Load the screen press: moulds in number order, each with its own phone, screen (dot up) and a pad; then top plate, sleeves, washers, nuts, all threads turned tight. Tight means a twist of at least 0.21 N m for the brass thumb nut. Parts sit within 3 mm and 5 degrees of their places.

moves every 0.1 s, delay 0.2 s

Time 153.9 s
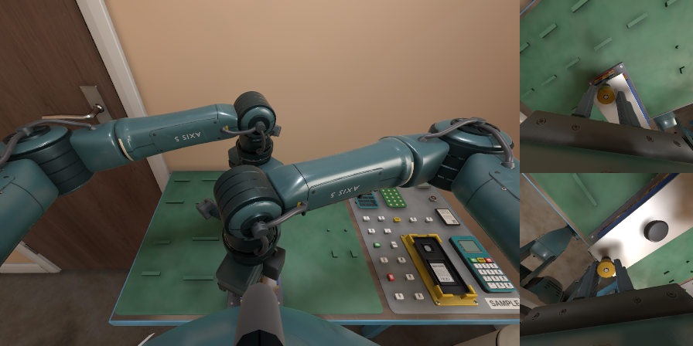C543 R497605289501600499544500590028e568552311 L497604335500600500575500434037e427554309 E500543

R498500500500510501500 L500500500500491500500
R498500500500510501500 L500500500500491500500
R498500500500509501500 L500500500500491500500
R498500500500509501500 L500500500500492500500
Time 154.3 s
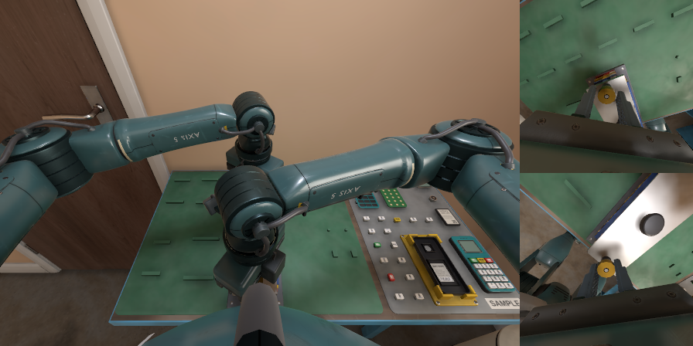C543 R497605289501600500556500583028e568552311 L496604335500600500583500445037e426554309 E500543

R500500500500499500500 L500500500500502500500
hold
hold
hold
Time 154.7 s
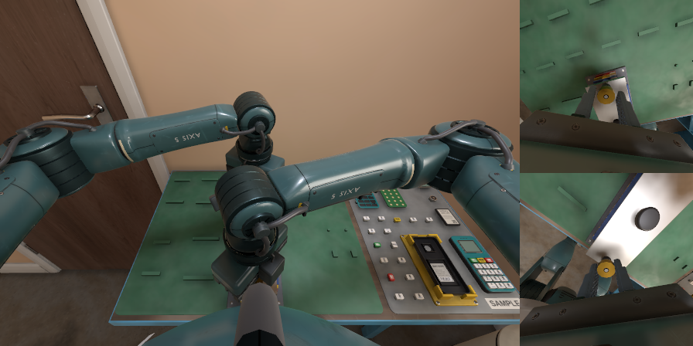C543 R497605289501600500562500579028e569552311 L497604335500600500587500451037e427554309 E500543

hold
R500500500500499500510
R500499500 L500500500500497500500
R500492500 L500500500500481500500
R502484500 L500500500500464500500
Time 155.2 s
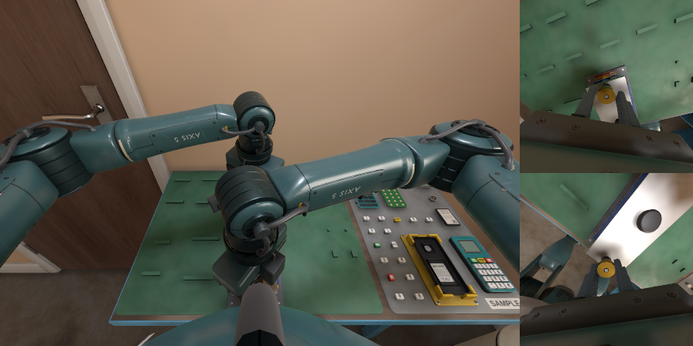C543 R497605289501600500560500580029e569552311 L497604335500600500586500449037e427554309 E500543

R511478501 L500500500500455500500
R522477502500500500532 L500500500500454499500
R537483504 L500500500500454499500
R548490505 L500500500500454500500
